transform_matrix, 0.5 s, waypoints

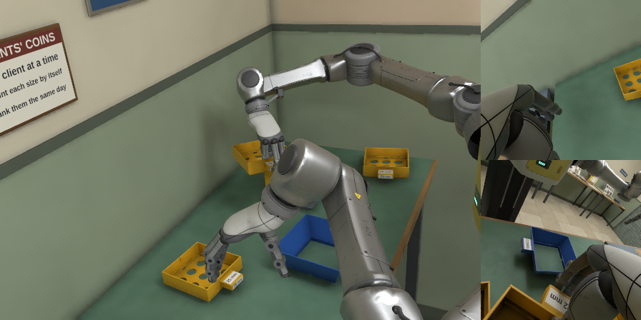R 588 -320 176, 2 1 -100, -45 89 0, 32, tips 14 23 134, 26 72 135, 7 72 135, -11 47 60. L 580 215 241, 0 0 -100, -100 0 0, 104, tips 9 10 133, 25 -112 135, 6 -113 135, -11 -113 131. Base. Camera 438 927 807, 17 -88 -44, -98 -14 -10
right matrix: -0.891 -0.454 0.015 0.588 -0.454 0.891 0.007 -0.320 -0.017 -0.001 -1.000 0.176; gripper: 0.032; thumb: 0.014 0.023 0.134; index: 0.026 0.072 0.135; middle: 0.007 0.072 0.135; ring: -0.011 0.047 0.060
left matrix: 0.000 -1.000 -0.002 0.580 -1.000 0.000 0.000 0.215 0.000 0.002 -1.000 0.241; gripper: 0.104; thumb: 0.009 0.010 0.133; index: 0.025 -0.112 0.135; middle: 0.006 -0.113 0.135; ring: -0.011 -0.113 0.131
base: 0.000 0.000 0.000

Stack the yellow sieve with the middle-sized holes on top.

right matrix: -0.416 -0.909 -0.007 0.485 -0.909 0.416 -0.001 -0.398 0.004 0.006 -1.000 0.177; gripper: 0.018; thumb: 0.018 0.066 0.116; index: 0.023 0.050 0.127; middle: 0.006 0.051 0.126
left matrix: 0.000 -1.000 -0.002 0.580 -1.000 0.000 0.001 0.215 -0.001 0.002 -1.000 0.240
